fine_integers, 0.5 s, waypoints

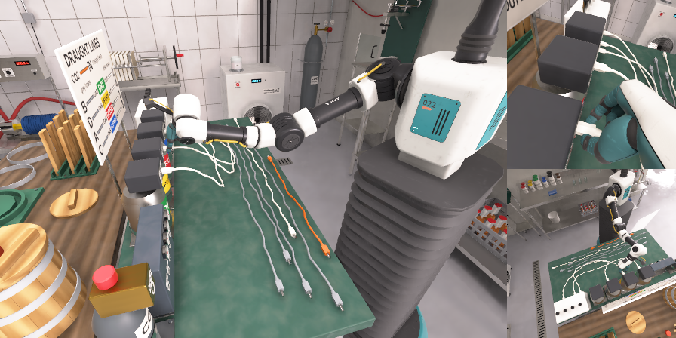R 583 -587 1011, 37 -20 -91, -47 -88 0, 3, tips 12 35 124, 15 61 125, 6 45 62, -10 43 55, -22 42 51. Base. Camera 799 225 1444, -48 -67 -56, -81 59 -1
58284,-58722,101081,28788,-7114,6416,334,1234,3473,12362,1544,6114,12493,644,4499,6245,-995,4294,5537,-2170,4150,5066,0,0,0

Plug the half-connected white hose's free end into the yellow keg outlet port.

58995,-58866,101190,28744,-7146,6567,0,1894,6806,10744,2261,2775,10749,636,4456,6276,-1001,4190,5593,-2123,4129,5130,43,41,5
